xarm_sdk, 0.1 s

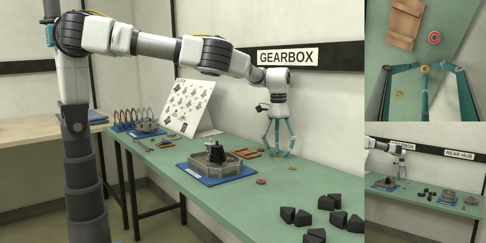R 699 -296 12, 1 0 -100, 99 -15 1, 36, tips 0 -25 199, 21 12 200, -22 12 200. Base. Camera -118 -1145 416, 43 88 -22, 89 -45 -6
arm.set_servo_cartesian([698.6, -295.6, 11.8, 179.5, -0.1, 81.1])
arm.set_gripper_position(177)
arm.move_thumb(0.0, -25.1, 199.4)
arm.move_index(20.9, 12.0, 199.6)
arm.move_middle(-21.6, 12.1, 199.5)
base.move(0.0, 0.0, 0.0)

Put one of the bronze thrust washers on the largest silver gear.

arm.set_servo_cartesian([698.8, -296.2, 9.5, 179.6, -0.2, 81.1])
arm.set_gripper_position(176)
arm.move_thumb(0.0, -24.5, 199.5)
arm.move_index(19.6, 11.4, 199.7)
arm.move_middle(-20.3, 11.7, 199.6)
base.move(0.0, 0.1, 0.0)
